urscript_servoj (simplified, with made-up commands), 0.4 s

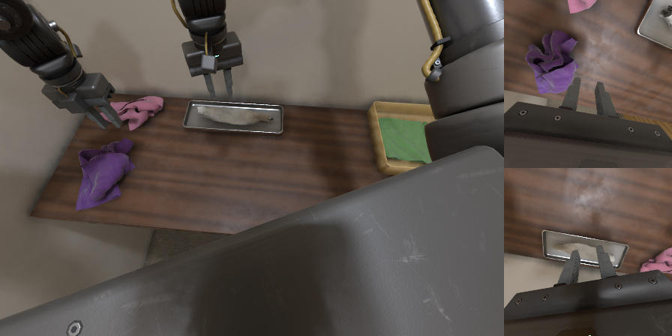R joints 115 9 -114 95 -70 26 -4, 519 -89 213, -4 -3 -100, 3 100 -3, 30. L joints 114 20 -126 94 -59 25 -36, 554 187 173, -6 -6 -100, -32 -94 8, 27. Torso joints 725. Base. Camera 110 -21 601, 43 -16 -89, -34 -94 0
right: servoj([2.0069, 0.1490, -1.9856, 1.6494, -1.2271, 0.4451, -0.0720])
right: rq_move(186)
left: servoj([1.9970, 0.3521, -2.1947, 1.6354, -1.0350, 0.4421, -0.6324])
left: rq_move(193)
set_torso([0.725])
set_base([0.000, 0.000, 0.0000])

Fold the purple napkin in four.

left: servoj([1.9228, 0.3322, -2.2394, 1.4725, -1.0115, 0.5057, -1.0319])
set_base([0.000, 0.000, 0.0006])
